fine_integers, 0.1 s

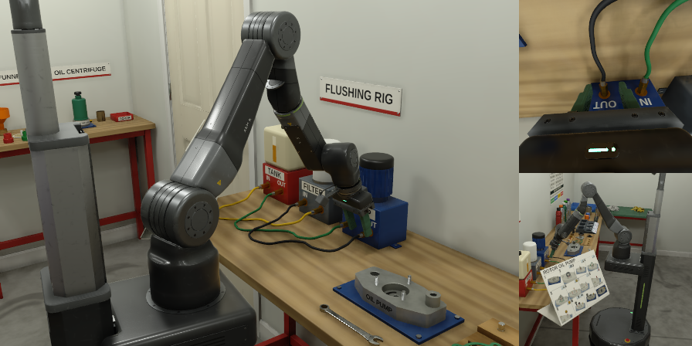R 592 133 61, 32 5 -94, -15 99 0, 49. Base. Camera -200 -978 651, 39 87 -30, 91 -42 -3
59193,13344,6136,-2150,27999,429,4922,0,0,0

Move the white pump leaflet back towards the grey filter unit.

56758,15144,10354,-2703,27988,893,4922,1,0,0
